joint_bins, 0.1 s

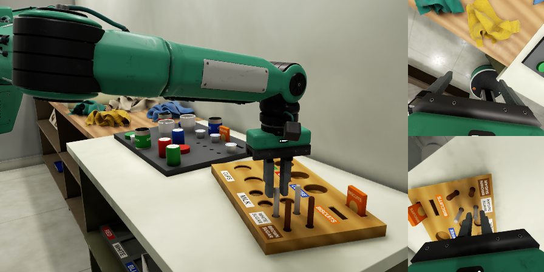R joints 84 108 -94 92 -89 80 -66, 315 -756 81, 1 0 -100, -77 63 -1, 19. L joints 105 58 -92 113 102 -97 56, 517 286 241, 0 0 -100, 0 -100 0, 110. Torso joints 585. Base. Camera -272 -1045 378, 75 60 -28, 62 -79 -2

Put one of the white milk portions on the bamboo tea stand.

128 126 134 132 128 134 134 44 128 128 128 128 128 128 128 255 128 128 128 128
